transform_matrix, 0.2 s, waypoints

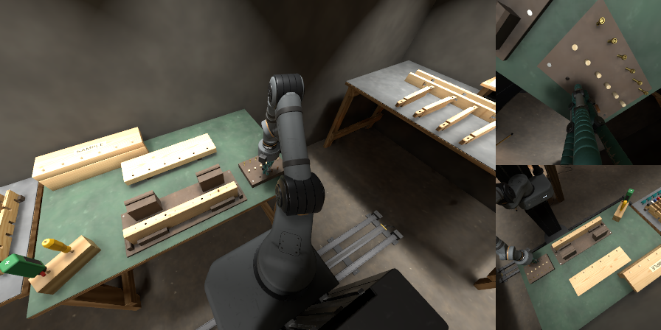R 490 -242 52, -1 0 -100, 100 0 -1, 6. Base. Camera 6 132 865, 55 -30 -78, -48 -88 0
matrix: -0.001 1.000 -0.006 0.490 1.000 0.001 0.004 -0.242 0.004 -0.006 -1.000 0.052; gripper: 0.006
base: 0.000 0.000 0.000

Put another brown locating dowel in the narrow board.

matrix: -0.001 1.000 -0.006 0.490 1.000 0.001 0.003 -0.242 0.003 -0.006 -1.000 0.065; gripper: 0.000
